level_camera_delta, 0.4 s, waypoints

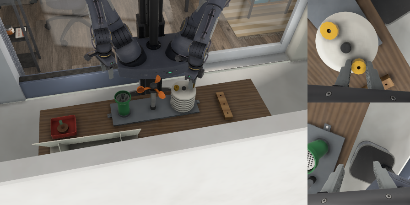R -218 1089 1092, 0 100 0, -63 0 78, 55. L 203 1126 1049, -1 100 0, 48 1 88, 26. Base. Camera 1262, 1 77 64, 100 -1 0

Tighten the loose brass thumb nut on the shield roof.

R500500500 L501485501500501500510 B500500500
